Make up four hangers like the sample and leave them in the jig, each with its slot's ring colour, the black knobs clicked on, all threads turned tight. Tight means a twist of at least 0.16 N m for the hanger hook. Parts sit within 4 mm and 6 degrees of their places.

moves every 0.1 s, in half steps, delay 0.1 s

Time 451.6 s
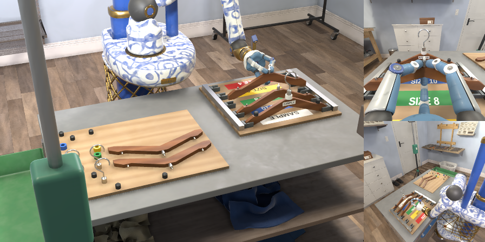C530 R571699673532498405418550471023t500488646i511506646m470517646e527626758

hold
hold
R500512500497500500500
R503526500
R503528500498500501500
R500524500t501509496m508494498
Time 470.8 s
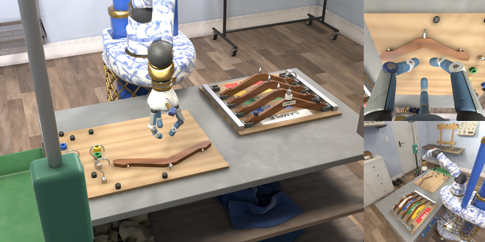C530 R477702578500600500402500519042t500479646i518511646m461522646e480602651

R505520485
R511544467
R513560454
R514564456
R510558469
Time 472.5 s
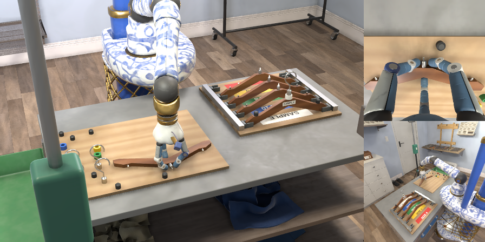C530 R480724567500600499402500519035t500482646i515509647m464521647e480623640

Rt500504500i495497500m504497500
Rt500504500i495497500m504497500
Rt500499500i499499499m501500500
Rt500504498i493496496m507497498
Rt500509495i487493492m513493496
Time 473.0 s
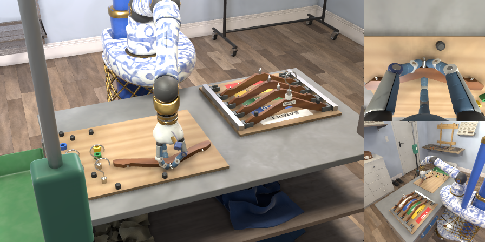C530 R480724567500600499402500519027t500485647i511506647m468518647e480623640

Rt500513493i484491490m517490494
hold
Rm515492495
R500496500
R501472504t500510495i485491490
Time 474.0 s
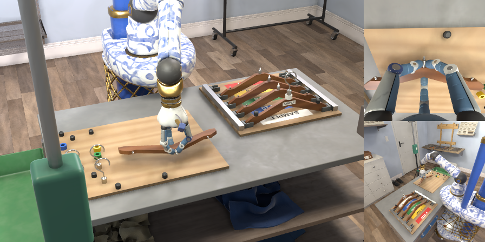C530 R485714575503599490402505521023t500488645i510506646m470517646e483609647

R555482590475506493500
R557480589475506493500
R558476585475506490500
R560470580476506491500
R563464572478504493500
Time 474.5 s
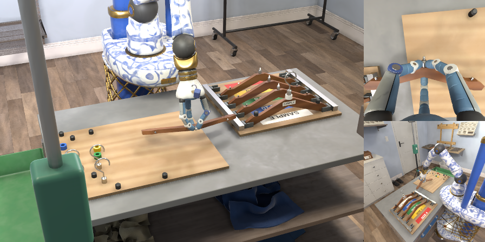C530 R502707598511593465405520524023t500488645i510506646m470517646e486587668

R567458567475504493500
R567450558475502493500i486490491
R570446553476502494500
R572444549478502496500
R572442549476500494500
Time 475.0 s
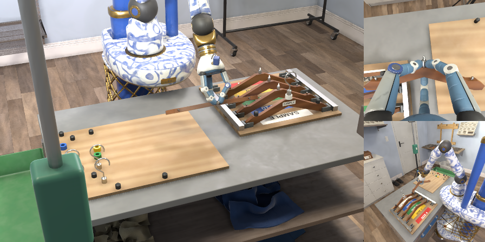C530 R521694614515581444407532520023t500488645i510505646m470517646e492577691

R572444551476500494500
R572448554475500496500
R571456566472498495500e513504584
R566462575471498494500e500502567
R558474582472498493500e506508564
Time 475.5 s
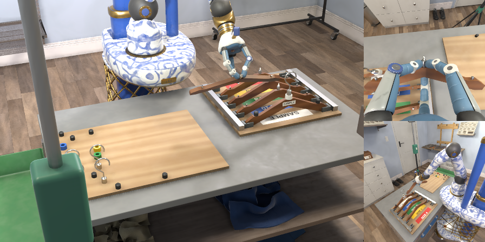C530 R540679629520564426409541511023t500487645i510505646m470517646e499577718

R552486590472498493500e514518568
R543496595471498494500e522528571
R535508597472498493500e526536575
R526518599473498494500
R519526600475498496500
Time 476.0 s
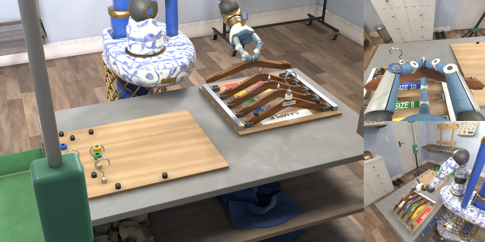C530 R553676655525540412413548497023t500487645i510505646m470517646e502582738

R515532599478496496500e527550558
R511534597479496494500e530546535
R509536596479498494500e537548524
R511536597478498496500e544556520
R512536596478496496500e544562517
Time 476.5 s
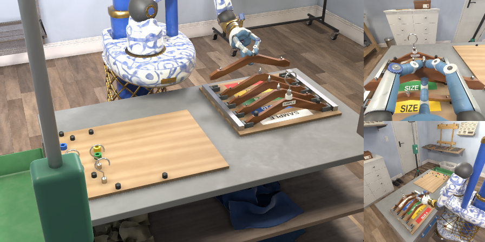C530 R556684683529518406415551483023t500487645i510505646m470517646e510595753

R510536593479496494500e538570525
R510536584482498495500e535570522
R508538570485498498500e534570515
R507542542490498498500m514491495e529562509
R505542517496498498500e519550510
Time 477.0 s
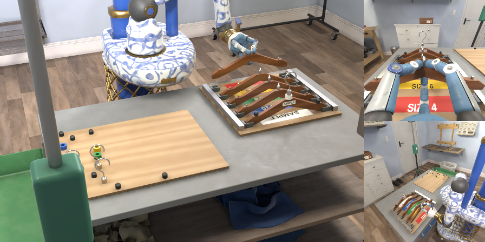C530 R559694706532499405418550472023t500487645i510505646m470517646e520614759

R503526503
hold
hold
hold
hold
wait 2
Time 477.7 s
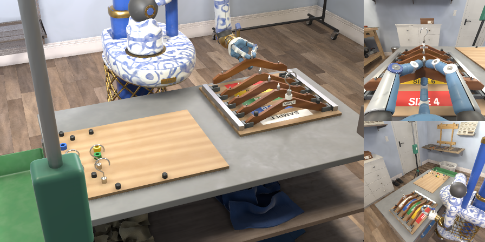C530 R559699707533498405418550471023t500487645i510505646m470517646e523620760

R501512502497500500500
R501526502496500501500
R500528500
R499524498
R500522500
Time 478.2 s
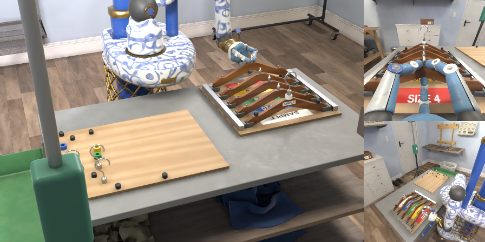C530 R559704707533497406418549470023t500487645i510505646m470517646e524625761

R500520500
hold
R500502500
R500500500
hold
Rt500494500i503502500m494503501
Rt500496499
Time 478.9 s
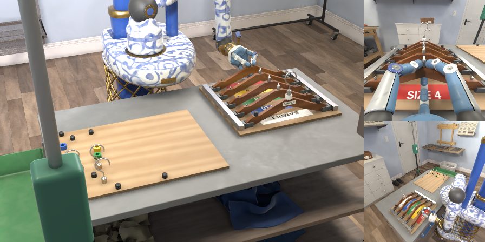C530 R559707707533497406418549470023t500487645i510505646m470516646e525629762

Rt500496499i503502500m494504501
Rt500495500i503502500m495504500
Rt500497501i503502499m495503499
Ri504503500
Rt500499502i504503501m498501500
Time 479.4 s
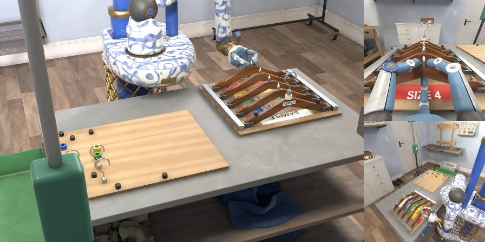C530 R559707707533497406418549470036t500480645i514507646m462521646e525629762

Rt500499501
hold
Rm501500500
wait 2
R492500521t500493500i507504500m515492500e502502499
R485496540e497502505
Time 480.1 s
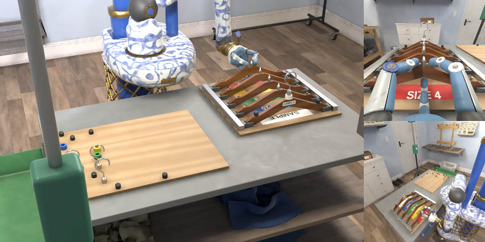C530 R559707708533497406418549470041t500479646i518510646m461522646e525629762

R486472536i505503500e495478497
R489448518502502499500e489450488
R485444492507504502500e479434489
R476452470513506502500e479428479
R467466441520510504500e486420454
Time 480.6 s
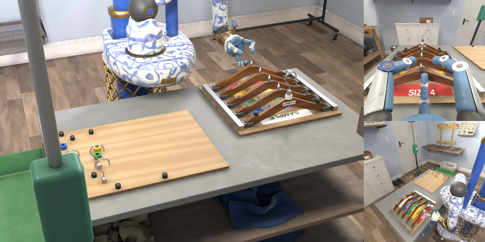C530 R555697712531501405417550473040t500472646i524514646m475514646e522619760

R460478418527512506500
R459484405529512506500
R464488401529512506500
R473492399527510506500
R483498395524508503500
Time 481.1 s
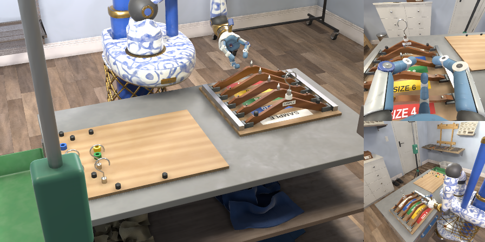C530 R544693688521527406413549494040t500472646i524514646m476514646e518598743

R493504395521506503500
R500506394518504503500
R503508394517504501500
R500510394518504500500
R494508393518502500500
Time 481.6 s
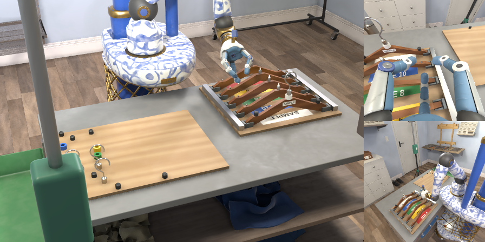C530 R543695658515545412412547509040t500472646i524514646m476514646e515589722

R487506394517500501500
R478506397517500501500
R470506402517500501500
R463502410517500501500
R463500421514500501500
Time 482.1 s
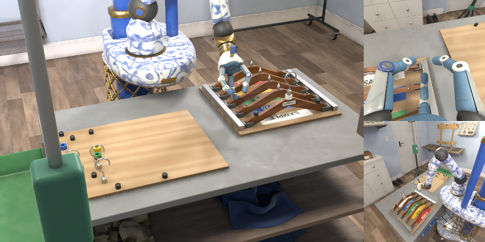C530 R536698630513559420411543518040t500472646i524514646m476514646e510585703

R467500441511498501500
R472500458508498501500
R465500454510500502500
R449500441513500502500
R430500436517498501500
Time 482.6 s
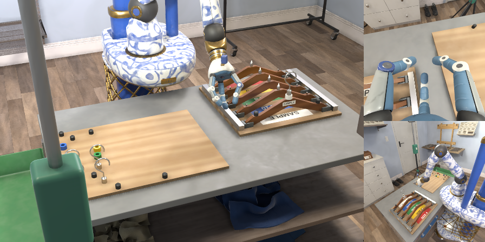C530 R526699614512568428411539522040t500472646i524514646m476514646e502583692

R417500439518498503500
R408500447520498504500
R404500457521498506500
R397498468521498506500
R395498478520500504500
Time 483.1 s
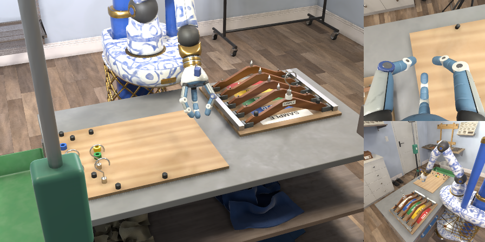C530 R501699600510581442409531527040t500472646i524514646m476514646e486580679

R395498486520500504500
R394500492520498504500
R394502500520498504500
R392504507522500504500
R394504516522502504500
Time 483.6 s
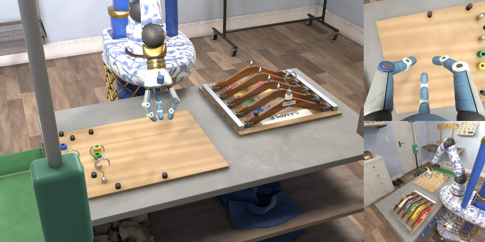C530 R472700598507591458407521531040t500472646i524514646m476514646e464578673

R397506522521502503500
R399506527521500503500e449502500
R401508533522500504500e453504498
R400508535521502506500e460506497
R401508536520502504500e466508495
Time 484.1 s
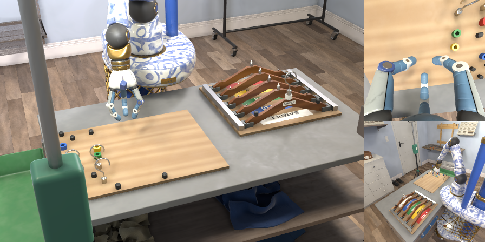C530 R446702605504597476407513534040t500472646i524514646m476514646e449579672

R401508536521502503500
R403508535521502503500
R414512530520500504500
R429516525517500504500
R455526516
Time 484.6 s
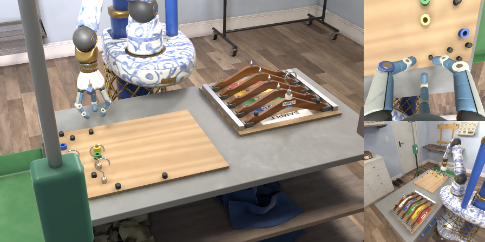C530 R417705617501600496407502537040t500472646i524514646m476514646e439582670

R478532509504500502500
R493522504
hold
hold
hold
hold
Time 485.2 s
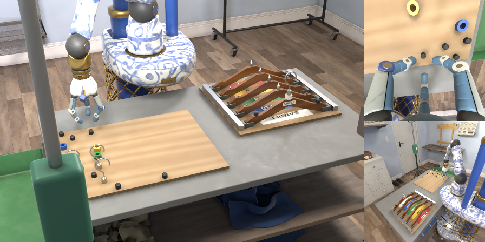C530 R412710618500600500407500537040t500472646i524514646m476514646e436586666

R503522500t500504500i496498500m504498500
R503544500
R503550500t500504500i496498500m504498500
R503544500t500504500i496497500m504498500
R501532502t500504500i496497500m504498500
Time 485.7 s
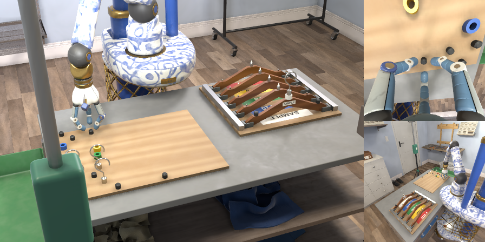C530 R413719618500600500407500537031t500477646i520512647m479512646e435590662

R500520500t500504500i496497500m504498500
R500510500t500504500i496498500m504498500
Rt500504500i496498500m504497500
Rt500504500i495498500m504497500
Rt500504500i495498500m504497500
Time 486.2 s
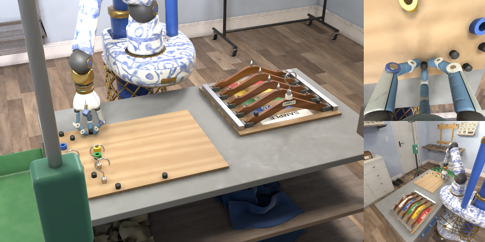C530 R413723618500600500407500537018t500483646i514508647m485509646e433593659

Rt500504500i495497500m504498500
Rt500501500i499499500m501500500
R501496502t500503498i495497497m505497497
R511480504t500506496i491495494m509495494
R524464506500498500500t500508496i489494493m511493494
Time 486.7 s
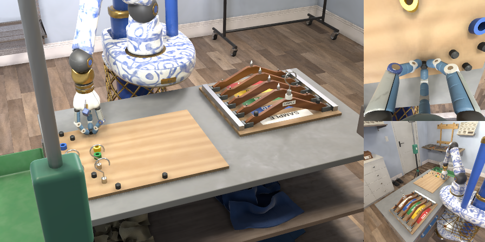C530 R413722619500600500407500537012t500485646i511507647m487507647e434593659

R550470512500496500500
R575484519500492500500m510494495e537474518
R592490523500490500500e543476516
R602492525502490499500e552478513
R605492525503490500500e554482513
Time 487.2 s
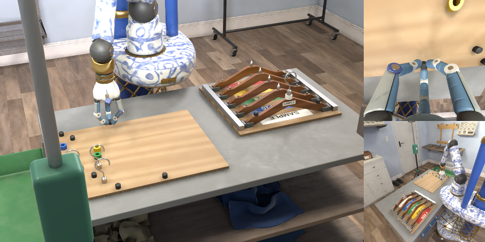C530 R432716623500600499405500531011t500486646i511506646m488507646e443585664

R603492527501490502500e556484515
R603492527500490500500e554484516
R603490527502490499500e553486518
R602488528502490499500
R602486528502488499500
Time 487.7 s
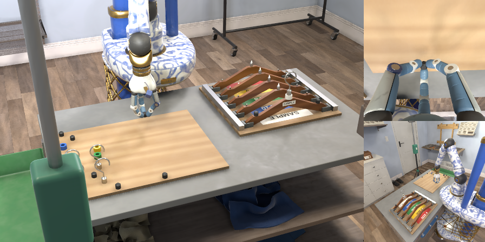C530 R461714630499600500402499522011t500486646i511506646m488507646e459580669

R602486528502488499500
R602484528500490497500
R600482529499490498500
R599480530500490500500
R600480529502490499500
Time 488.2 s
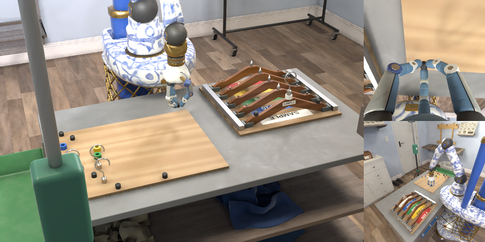C530 R490709638499600499401500511011t500486646i511506646m488507646e473577677

R600478529502490499500
R600478532502490499500
R600478532500488500500
R599478530500490500500
R599478530502490499500e528506510
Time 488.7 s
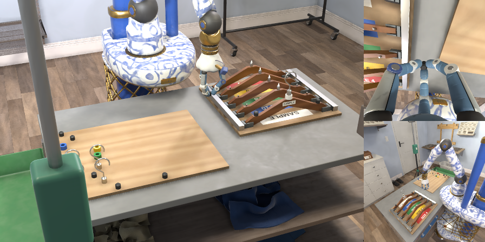C530 R518703647499600499400499501011t500486646i511506646m488507646e484577684

R599478530500488497500i491495495
R599478530500490497500
R600478532500490500500
R600478532500488500500
R599478530502490499500
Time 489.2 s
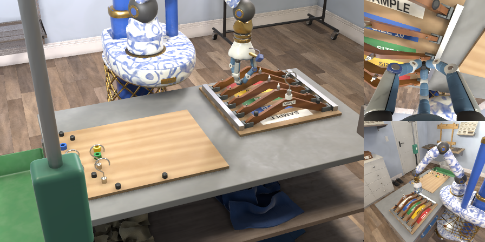C530 R546697655499600500400499491011t500486646i511506646m488507646e494580688

R599482530502490499500
R600490526500488497500
R604496521499488498500
R604506515500490500500
R603518511500490497500
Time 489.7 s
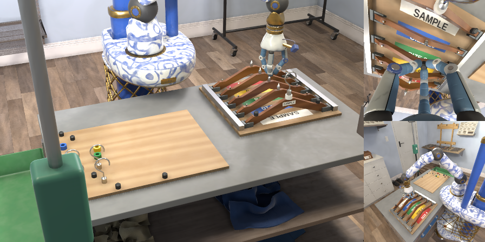C530 R572694662499600500402499481011t500486646i511506646m488507646e508589689

R602528507500488497500
R599534501499488498500
R591538497499490498500
R578540498500492497500
R551542498500494497500
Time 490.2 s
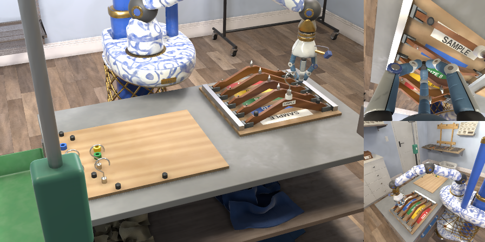C530 R601703663499600500404499471011t500486646i511506646m488507646e527612688

R524542497500494497500
R509524498
hold
hold
R499500498
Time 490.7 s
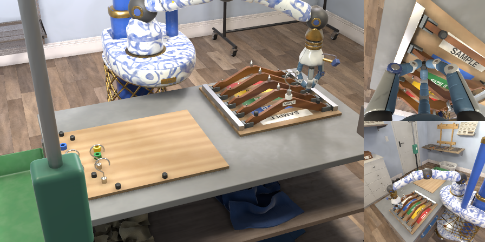C530 R607709663500600500405500467011t500486646i511506646m488507646e533625688

hold
hold
hold
R497508497
R495518497502500499500
R496518498
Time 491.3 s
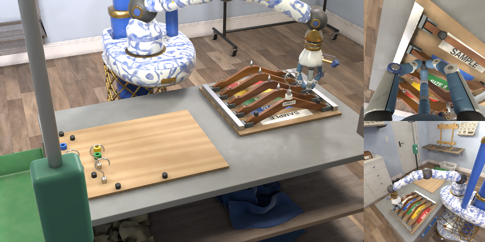C530 R606711663500600500405500467011t500486646i511506646m488507646e533625688

R500510500
R500508500
R500506500
hold
hold
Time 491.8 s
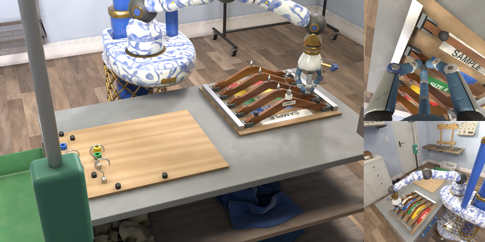C530 R606714663501600501405501467011t500486646i511506646m488507646e533625687

Ri492495496m511494494
hold
R500500500
R500504500
R500510500
